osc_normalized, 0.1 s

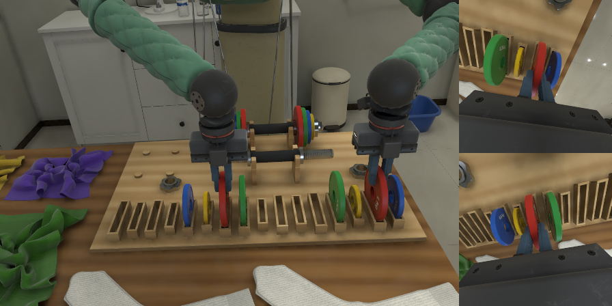R 862 198 111, 0 0 -100, -27 96 0, 12. L 772 506 110, 0 0 -100, -28 96 0, 12. Camera 1484 443 613, -79 -29 -54, -30 95 -7

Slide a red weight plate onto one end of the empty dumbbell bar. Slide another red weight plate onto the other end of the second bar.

[0.002, 0.001, 0.078, 0.000, 0.000, 0.000, 0.99, 0.001, 0.002, 0.081, 0.000, 0.000, 0.000, 0.99]
